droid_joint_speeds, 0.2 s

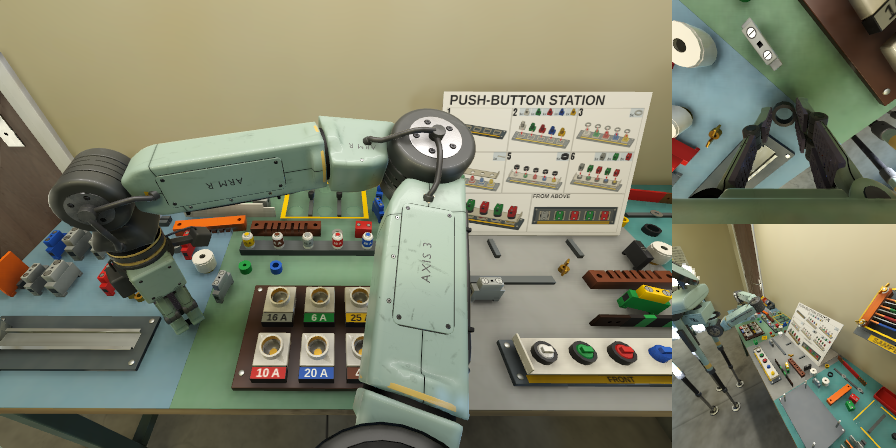R joints -3 109 -80 122 -69 88 152, 375 362 45, -1 0 -100, -44 -90 0, 30. Torso joints 570. Base. Camera 233 31 484, 67 27 -69, 38 -93 0

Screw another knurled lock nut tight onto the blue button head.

[0.02, 0.17, 0.36, -0.22, 0.33, 0.28, -0.27, 0.83, -0.002, 0.000, 0.000, 0.00]
